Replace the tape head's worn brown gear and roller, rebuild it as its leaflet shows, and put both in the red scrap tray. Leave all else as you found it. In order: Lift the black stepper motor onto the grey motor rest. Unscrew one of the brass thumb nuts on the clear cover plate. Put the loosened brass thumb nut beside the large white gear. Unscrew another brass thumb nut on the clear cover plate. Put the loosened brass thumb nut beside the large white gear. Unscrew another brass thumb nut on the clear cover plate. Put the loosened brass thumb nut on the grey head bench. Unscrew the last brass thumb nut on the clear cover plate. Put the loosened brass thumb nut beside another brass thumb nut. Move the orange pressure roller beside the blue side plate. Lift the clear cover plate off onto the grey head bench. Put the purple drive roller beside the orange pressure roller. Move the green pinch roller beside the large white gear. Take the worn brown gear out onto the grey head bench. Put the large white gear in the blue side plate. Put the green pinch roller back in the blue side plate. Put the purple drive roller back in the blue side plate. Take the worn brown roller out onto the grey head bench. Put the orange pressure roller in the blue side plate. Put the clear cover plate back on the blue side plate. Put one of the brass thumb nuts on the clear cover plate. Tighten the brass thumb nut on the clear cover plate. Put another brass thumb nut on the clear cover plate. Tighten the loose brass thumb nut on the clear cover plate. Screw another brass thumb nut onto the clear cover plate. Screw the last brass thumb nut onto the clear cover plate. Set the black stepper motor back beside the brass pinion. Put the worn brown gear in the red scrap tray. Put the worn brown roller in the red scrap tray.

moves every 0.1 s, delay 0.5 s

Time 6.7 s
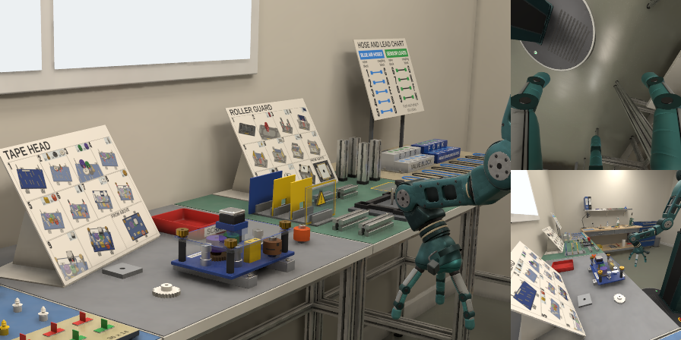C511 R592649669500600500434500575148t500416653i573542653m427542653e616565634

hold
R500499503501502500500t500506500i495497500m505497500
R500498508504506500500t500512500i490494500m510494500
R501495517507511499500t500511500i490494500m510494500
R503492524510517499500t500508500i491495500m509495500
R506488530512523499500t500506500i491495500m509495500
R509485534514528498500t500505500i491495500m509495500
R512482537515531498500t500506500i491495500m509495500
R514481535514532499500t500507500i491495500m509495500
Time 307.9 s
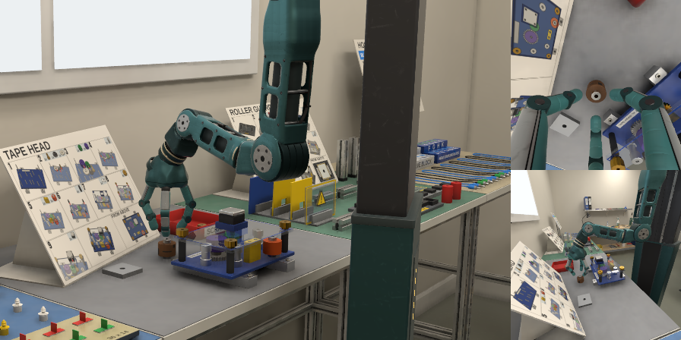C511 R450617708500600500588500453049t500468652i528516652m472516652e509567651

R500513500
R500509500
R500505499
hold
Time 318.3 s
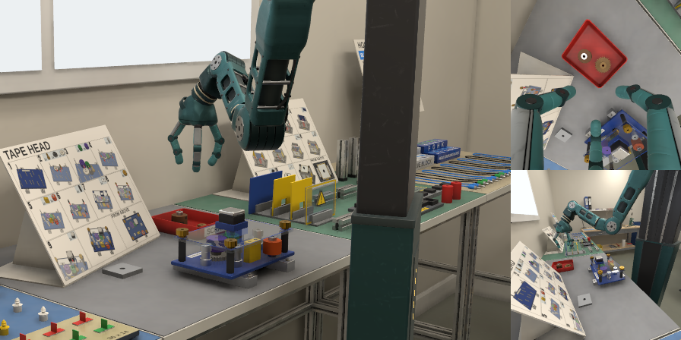C511 R462589752496600506591506458070t500456652i537521652m463522653e499558684

hold
hold
hold
hold
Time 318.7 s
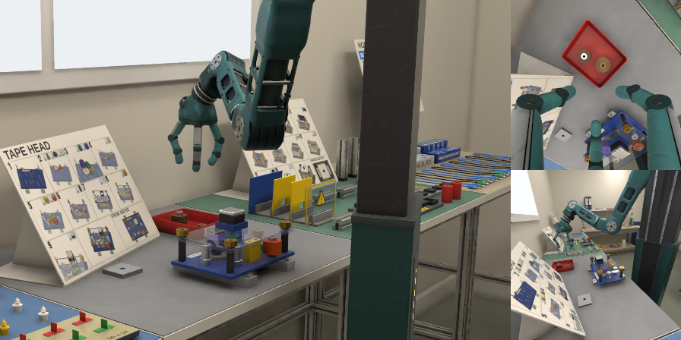C511 R462588752496600506591506458070t500456652i537521652m463522653e499558684

hold
hold
hold
hold
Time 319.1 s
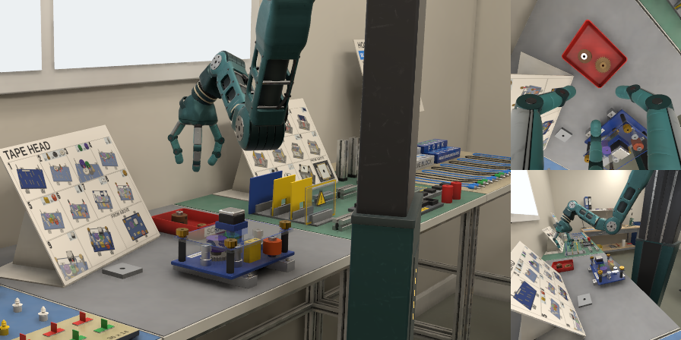C511 R462588752496600506591506458070t500456652i537521652m463522653e499558684

done
